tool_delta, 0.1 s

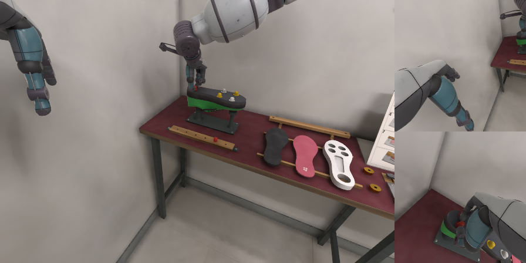R 8 337 803, 1 100 -1, 47 0 88, 9, tips 24 37 134, 27 76 135, 9 56 79. L -293 161 351, 0 100 0, 51 0 -86, 119, tips 21 13 152, 30 -130 154, 6 -130 154. Base. Camera 497, 2 58 82, 100 -4 0

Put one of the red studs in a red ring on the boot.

R500502500500500439501t500501500i499502500m500499505 L500500500500500500500 B500500500
